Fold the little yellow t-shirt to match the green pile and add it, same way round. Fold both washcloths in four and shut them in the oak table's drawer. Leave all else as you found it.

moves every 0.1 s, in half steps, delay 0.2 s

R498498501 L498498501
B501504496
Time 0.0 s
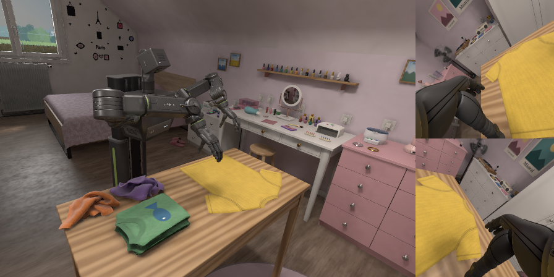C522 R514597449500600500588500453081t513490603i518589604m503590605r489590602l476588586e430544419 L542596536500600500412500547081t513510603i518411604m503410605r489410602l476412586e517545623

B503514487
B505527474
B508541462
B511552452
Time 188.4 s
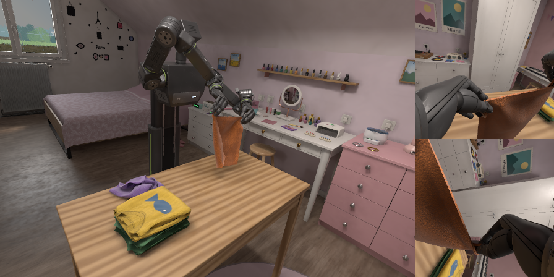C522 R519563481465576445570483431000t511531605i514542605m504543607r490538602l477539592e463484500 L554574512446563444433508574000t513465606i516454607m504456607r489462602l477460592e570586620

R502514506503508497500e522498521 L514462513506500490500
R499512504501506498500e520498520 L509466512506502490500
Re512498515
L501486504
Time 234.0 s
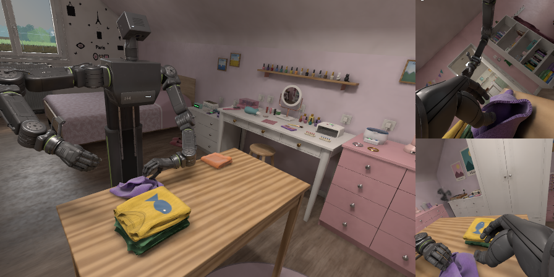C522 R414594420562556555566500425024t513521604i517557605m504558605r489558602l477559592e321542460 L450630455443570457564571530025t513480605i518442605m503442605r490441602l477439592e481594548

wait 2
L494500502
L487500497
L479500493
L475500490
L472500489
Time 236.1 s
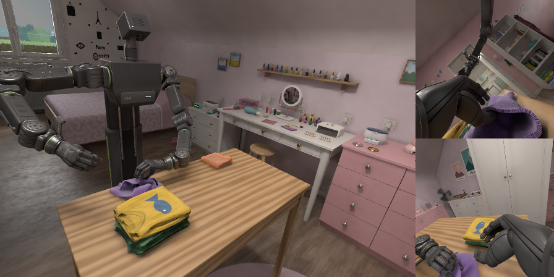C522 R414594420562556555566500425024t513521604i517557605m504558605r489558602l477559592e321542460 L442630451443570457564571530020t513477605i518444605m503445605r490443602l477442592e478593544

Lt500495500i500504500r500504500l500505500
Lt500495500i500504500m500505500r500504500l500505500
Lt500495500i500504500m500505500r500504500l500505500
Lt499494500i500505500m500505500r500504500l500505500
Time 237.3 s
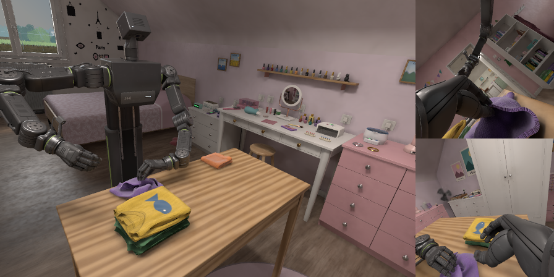C522 R414594420562556555566500425024t513521604i517557605m504558605r489558602l477559592e321542460 L442630451443570457564571530002t513472606i518458605m503457607r490457602l477460592e478593544

hold
hold
Lm500510495
Li500512495
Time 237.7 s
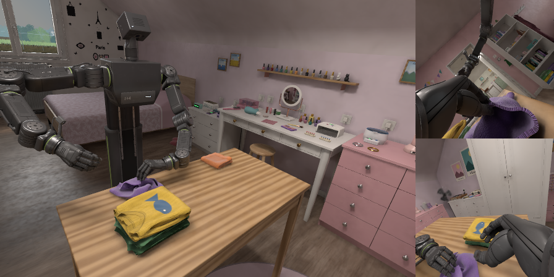C522 R414594420562556555566500425024t513521604i517557605m504558605r489558602l477559592e321542460 L442630451443570457564571530001t512469606i517456606m504455608r490462602l477460592e478593544

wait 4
L501496504
hold
hold
hold
L499498502
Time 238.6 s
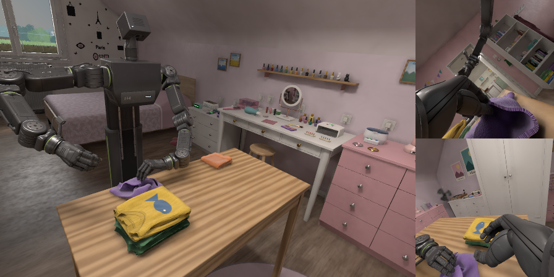C522 R414594420562556555566500425024t513521604i517557605m504558605r489558602l477559592e321542460 L443630451443570457564571530001t512468606i516455606m503455608r490462602l477460592e478593545

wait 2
L501488504501498498500
L501478504503494495500
L502464506504490491500
L500456506506486490500
L502450506505484488500
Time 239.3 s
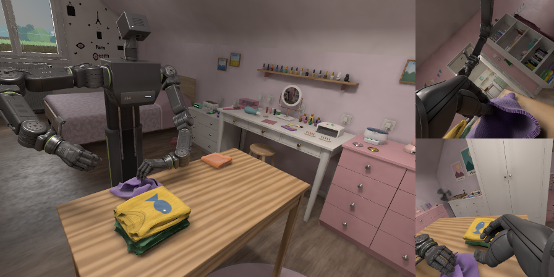C522 R414594420562556555566500425024t513521604i517557605m504558605r489558602l477559592e321542460 L443629451444571457564570532001t512468606i516455606m503455608r490462602l477460592e479593546

L502450506506484490500
L502452506504486491500
L500460506504490493500
L499472504503494495500
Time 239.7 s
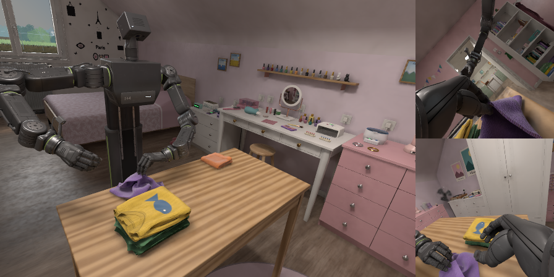C522 R414593420562556555566500425024t513521604i517557605m504558605r489558602l477559592e321542460 L443622452452576456566565539000t512468606i516455606m503455608r490462602l477460592e485593551

hold
hold
hold
hold
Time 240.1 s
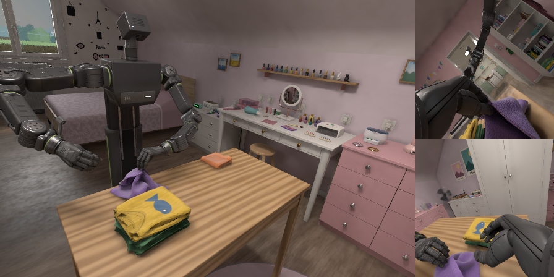C522 R414594420562556555566500425024t513521604i517557605m504558605r489558602l477559592e321542460 L443617452457578455566561543000t512468606i516455606m503455608r490462602l477460592e490591553

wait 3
L499506502495502505500
L499514502493506512500
L499522502489508520500
L498524501485510523500
L501526502485510523500
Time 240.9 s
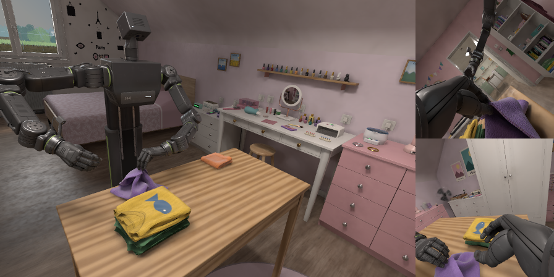C522 R414594420562556555566500425024t513521604i517557605m504558605r489558602l477559592e321542460 L443618452455577454565563542000t512468606i516455606m503455608r490462602l477460592e488592553

L498524501487510520500
L499516502490506515500
hold
hold
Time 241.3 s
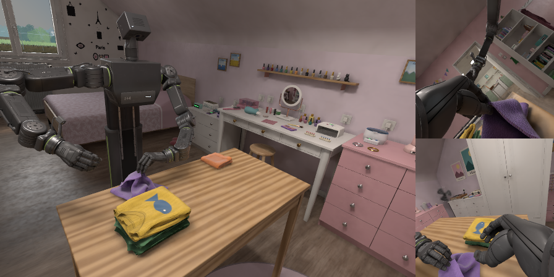C522 R414594420562556555566500425024t513521604i517557605m504558605r489558602l477559592e321542460 L443622452443567452559574533000t512468606i516455606m503455608r490462602l477460592e481596550

hold
hold
L499498502
L498496501t502483494i501509497m500506496r499497501l499496500
L496494501t501496497i501499499m500499497r499491501l499491500
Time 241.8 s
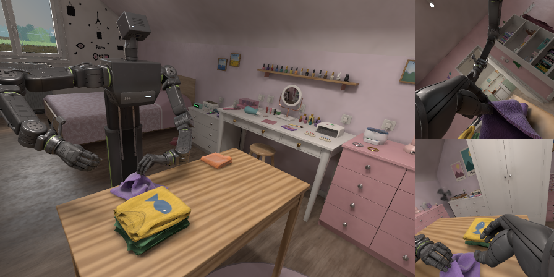C522 R414593420562556555566500425024t513521604i517557605m504558605r489558602l477559592e321542460 L442623452440563451556577531000t512468606i516455606m503455608r490462602l477460592e479596549

L496492501t501505499i501493500m500493498r500488500l499485501
L496492501t500506498i500491500m501493498l500489500
L496492501t500507498i500493499m500494498r501493499l500494500
Lt500504499i500498499m500498499r500496500l501498499
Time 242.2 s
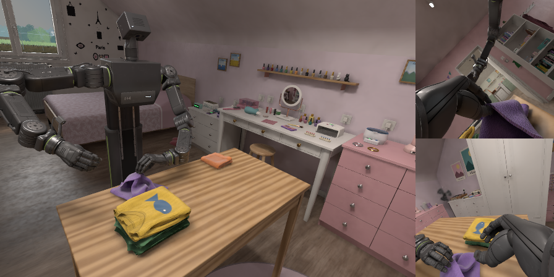C522 R414594420562556555566500425024t513521604i517557605m504558605r489558602l477559592e321542460 L442623451440564451556577531006t513469605i517451606m503451606r489453602l476450592e479596549

Lt500501500
hold
Li500501500m500501500
hold
hold
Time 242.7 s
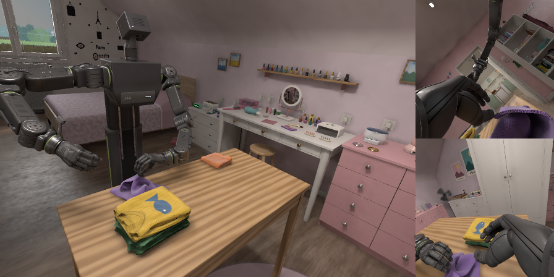C522 R414594420562556555566500425024t513521604i517557605m504558605r489558602l477559592e321542460 L442622451440564451556577531014t512474604i517448605m503447605r489448602l477446591e479596549

hold
L510498506505502495500t500504500i500496500m500496500r500496500l500496500
L519498509508500490500t500506500i500494500m500494500r500494500l500494500
L530496511512500482500e541478506
L539496512515500477500
L543494513520500474500
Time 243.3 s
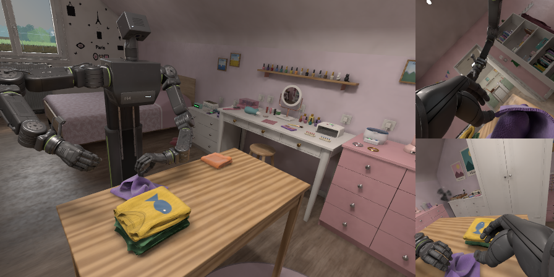C522 R414594420562556555566500425024t513521604i517557605m504558605r489558602l477559592e321542460 L443622451442567453559574532021t512477604i517444605m503444605r489444602l477442592e480595549

L547496512521500471500
L548496510522500467500
L548498508524500467500
L545500505526502466500
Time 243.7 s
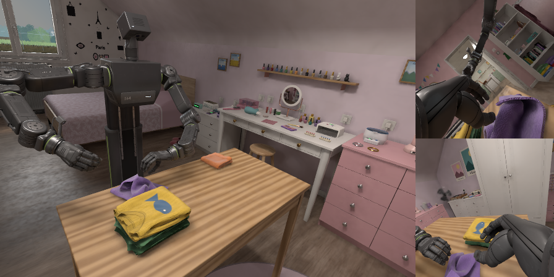C522 R414593420562556555566500425024t513521604i517557605m504558605r489558602l477559592e321542460 L450622453452579460568561539025t512479604i517442605m503442605r489442602l477440591e488591550

L544504501526502466500
L541512497526502466500
L540520495527502468500
L536530494527502468500
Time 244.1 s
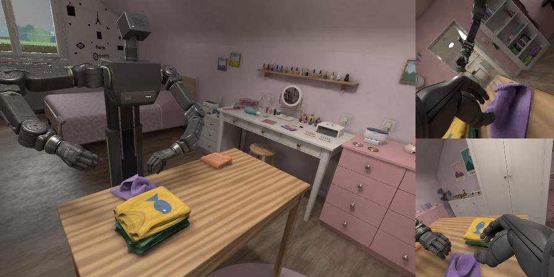C522 R414594420562556555566500425024t513521604i517557605m504558605r489558602l477559592e321542460 L458623454468591472578542546025t512479604i517442605m503442605r489442602l477440591e494583548

L534536495527504470500
L529540494524504473500
L525540493522504475500
L521538492519502478500e462472450
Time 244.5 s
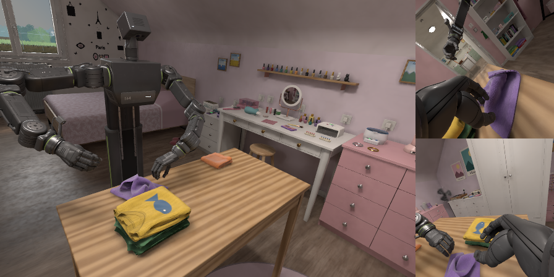C522 R414594420562556555566500425024t513521604i517557605m504558605r489558602l477559592e321542460 L464628453484598486585521549025t512479604i517442605m503442605r489442602l477440591e494577542

L515534496516502481500e463474454
L512522497
L506510500504500493500
hold
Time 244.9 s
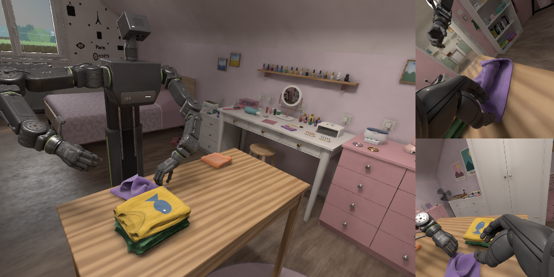C522 R414594420562556555566500425024t513521604i517557605m504558605r489558602l477559592e321542460 L468635452495600497587506549025t512479604i517442605m503442605r489442602l477440591e488573534

hold
hold
L503504503
L505512505499502502500
L508520506498502507500
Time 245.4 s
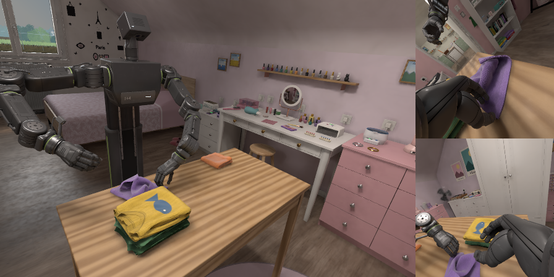C522 R414593420562556555566500425024t513521604i517557605m504558605r489558602l477559592e321542460 L468635451497600498587504549025t512479604i517442605m503442605r489442602l477440591e487572532

L510524508496502509500
L512524507494502508500
L510522508494502508500
hold
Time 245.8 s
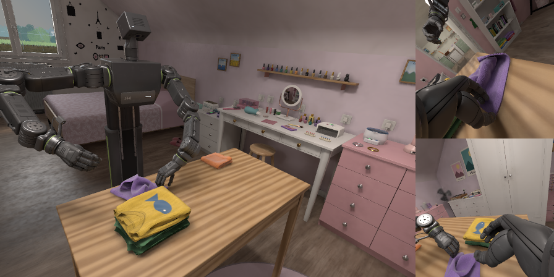C522 R414594420562556555566500425024t513521604i517557605m504558605r489558602l477559592e321542460 L469638452494600497587506548025t512479604i517442605m503442605r489442602l477440591e484573531

hold
L502504506
hold
hold
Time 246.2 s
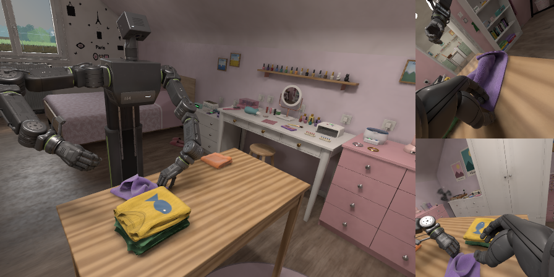C522 R414593420562556555566499425024t513521604i517557605m504558605r489558602l477559592e321542460 L471641452491599495587511547024t512479604i517442605m503442605r489442602l477440591e482573530

Lt500502501
L497504505t500497500i500504500m500504500r500505500l500505500
L495504503
L492504500i500505500m500504500r500505500
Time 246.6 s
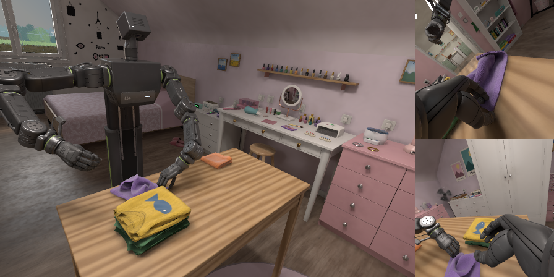C522 R414593420562556555566500425024t513521604i517557605m504558605r489558602l477559592e321542460 L471641452491599495588511547024t513478604i517442605m503442605r489442602l477440591e481573530

L489504499t500496500i500505500m500504500r500505500l500505500
L487504499i500505500m500504500r500505500l500505500
L489504499i500505500m500504500r500505500
L490504501t500495500i500505500m500504500r500505500l500505500
